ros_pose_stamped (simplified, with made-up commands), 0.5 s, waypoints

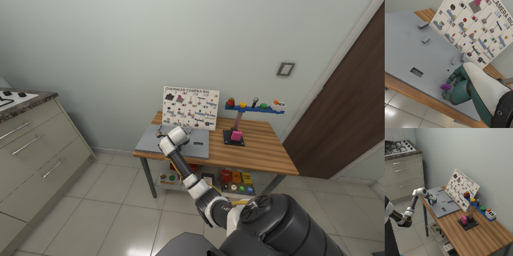R 529 -377 50, 0 0 -100, 67 -74 0, 12, tips 15 28 124, 15 65 126, 6 44 74, -10 40 66, -21 39 60. Base. Head -41 36. Camera 94 -61 645, 56 -53 -63, -66 -75 5
pose: {position: {x: 0.5291, y: -0.3770, z: 0.0498}, orientation: {x: 0.932, y: 0.361, z: -0.001, w: 0.001}}
gripper: {position: 0.0120}
thumb: {thumb_x: 0.0150, thumb_y: 0.0276, thumb_z: 0.1244}
index: {index_x: 0.0152, index_y: 0.0653, index_z: 0.1256}
middle: {middle_x: 0.0064, middle_y: 0.0437, middle_z: 0.0744}
ring: {ring_x: -0.0098, ring_y: 0.0400, ring_z: 0.0665}
little: {little_x: -0.0208, little_y: 0.0392, little_z: 0.0596}
base: {forward: 0.0000, left: 0.0000, turn_left: 0.000}
head: {pan: -0.717, tilt: 0.629}

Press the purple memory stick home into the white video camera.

pose: {position: {x: 0.5291, y: -0.3773, z: 0.0497}, orientation: {x: 0.932, y: 0.361, z: -0.001, w: 0.001}}
gripper: {position: 0.0000}
thumb: {thumb_x: 0.0150, thumb_y: 0.0368, thumb_z: 0.1244}
index: {index_x: 0.0163, index_y: 0.0551, index_z: 0.1258}
middle: {middle_x: 0.0056, middle_y: 0.0436, middle_z: 0.0743}
ring: {ring_x: -0.0099, ring_y: 0.0401, ring_z: 0.0668}
little: {little_x: -0.0207, little_y: 0.0392, little_z: 0.0588}
head: {pan: -0.715, tilt: 0.629}
